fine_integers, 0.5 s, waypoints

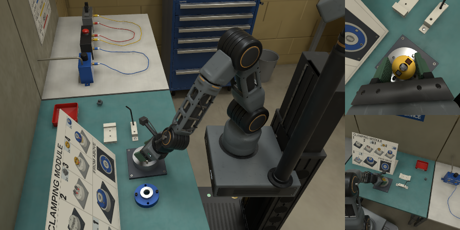R 436 74 64, 56 -36 -75, -53 -85 1, 55. Base. Camera 390 777 903, -5 -73 -68, -100 3 4
43553,7386,6409,26543,-7601,9976,5455,0,0,0

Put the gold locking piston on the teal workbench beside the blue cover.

41260,10445,9210,26534,-7607,9988,4254,0,1,-5
